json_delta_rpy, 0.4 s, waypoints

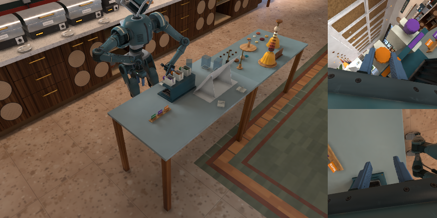R 389 -303 180, 1 0 -100, -100 1 -1, 48. L 450 4 161, 78 -51 35, 0 -57 -82, 32. Base. Camera 1735 -1332 1362, -55 52 -66, 70 71 -2

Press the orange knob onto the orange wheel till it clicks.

{"right": {"position": {"x": -0.2, "y": 0.0, "z": -0.1}, "rotation": {"roll": 0.1, "pitch": 0.0, "yaw": 0.3}}, "left": {"position": {"x": 2.8, "y": 0.0, "z": -0.9}, "rotation": {"roll": 0.1, "pitch": 0.5, "yaw": -0.5}, "grip": 0.13}, "base": {"forward": -0.1, "left": 0.3, "turn_left": 0.0}}
